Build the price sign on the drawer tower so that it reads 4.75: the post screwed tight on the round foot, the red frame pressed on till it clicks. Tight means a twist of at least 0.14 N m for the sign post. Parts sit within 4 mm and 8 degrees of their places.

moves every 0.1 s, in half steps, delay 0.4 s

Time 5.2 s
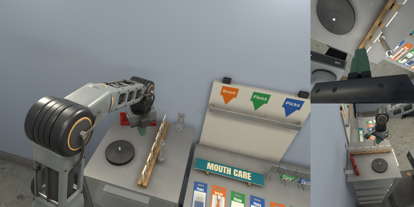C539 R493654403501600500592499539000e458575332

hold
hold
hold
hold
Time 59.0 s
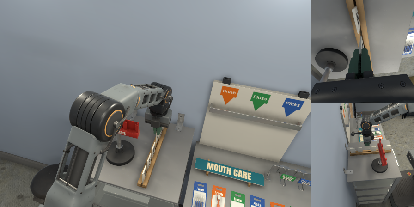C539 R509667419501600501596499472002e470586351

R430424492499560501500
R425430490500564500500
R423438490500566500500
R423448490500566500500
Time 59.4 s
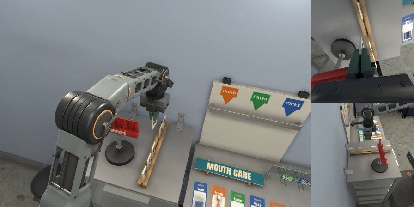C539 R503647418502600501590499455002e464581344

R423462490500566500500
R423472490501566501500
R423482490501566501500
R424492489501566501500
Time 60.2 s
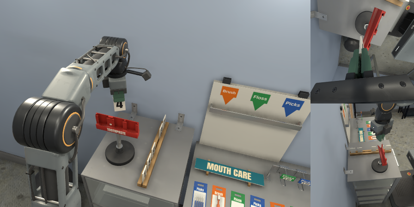C539 R470625414502600501514501401002e452574331

R486510497500512500500
R494502500500504500500
hold
hold
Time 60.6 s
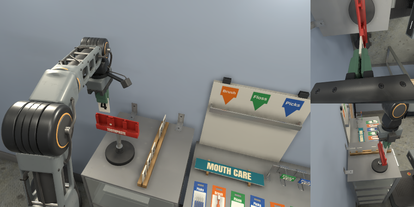C539 R458626413501600500477501403002e449574328

R503506500
R503510500
R503512500
R500510500
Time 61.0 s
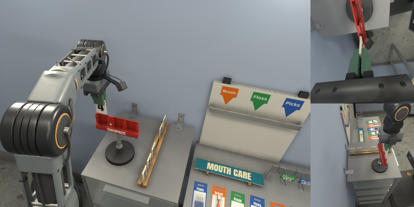C539 R456627412501600500472501404002e449573328

R501510501
R503508503
R503512503
R500514500
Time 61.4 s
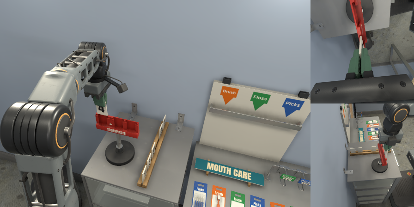C539 R456629412501600500472501404002e449574328

R500512500
hold
hold
hold
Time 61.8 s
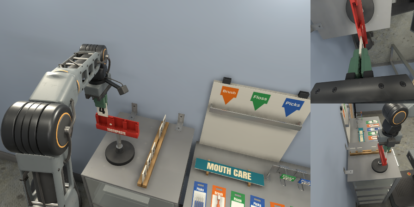C539 R456631413501600500472501404002e449574329

R501514499
R501528499
R500536500
R500534500
R500526500
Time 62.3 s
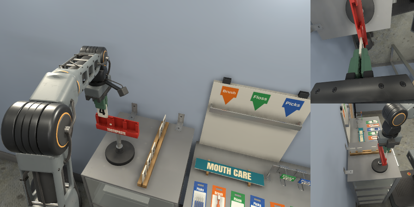C539 R456632413501600500472501404002e449574329

R501516499
hold
R500502500
hold
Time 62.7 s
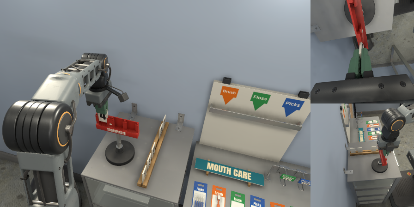C539 R456639413501600500472501404002e449574330

hold
R501502499500500500513
hold
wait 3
R501500501
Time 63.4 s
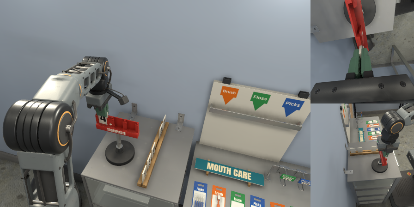C539 R456641413500600501472501404002e449574330

hold
hold
hold
hold
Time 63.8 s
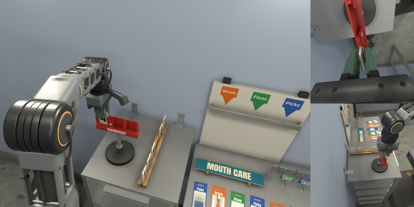C539 R457641412501600501472501404015e449574330

R500470500500500500508
R501440501500498500500
R511438506500490500500
R526456516500480500500
R550486530500464500500
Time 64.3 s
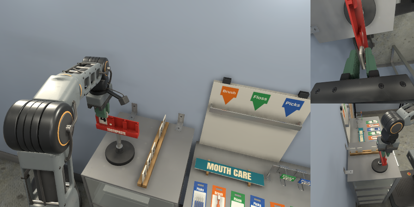C539 R457641413501600501472501404015e449574330

R569512539500450500500
R579534544500442500500
R582544547500440500500
R582550547500438500500
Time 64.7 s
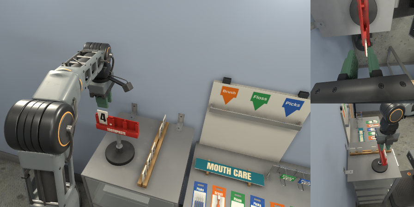C539 R461629415501600501483501401023e450574330

R582554547501438499500
R582556547501440499500
R581556545501440499500
R578558545500440500500
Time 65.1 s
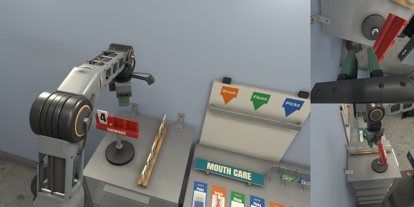C539 R477636424500600501525500403023e455578341

R578560545499442499500
R576564544500444497500
R571566541501446499500
R560566535501454499500
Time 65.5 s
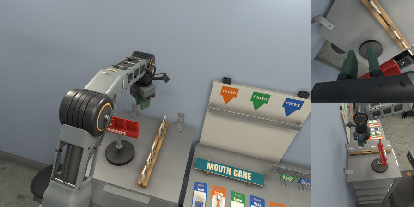C539 R495648434500600501565500424023e463586354

R547562527500464500500
R532552520500476500500
R519538512501486499500
R507522504501494499500
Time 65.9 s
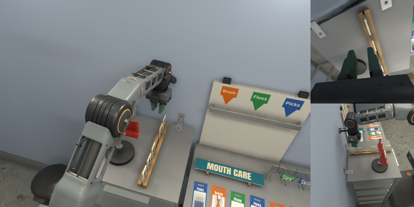C539 R511662443501600500590499456023e473600366

hold
R500500500
hold
R500502500
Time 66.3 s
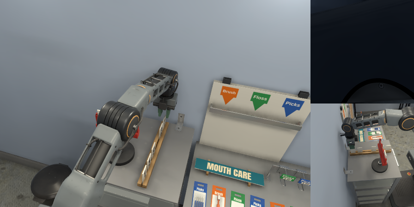C539 R517672447501600500596499472023e478610372

R501518501
R504534502
R504538502
R501530501
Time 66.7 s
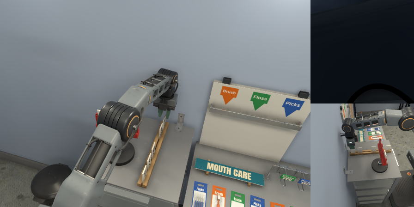C539 R517672447501600500596499472023e478610372

R500516500
hold
hold
R500500500500500500476
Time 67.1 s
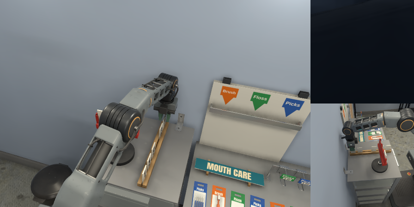C539 R518678447501600500596499472023e479612373

hold
hold
hold
hold
hold
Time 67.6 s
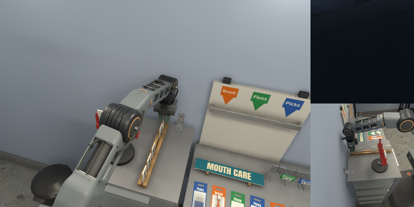C539 R518680447501600500596499472023e479613373

hold
hold
hold
hold
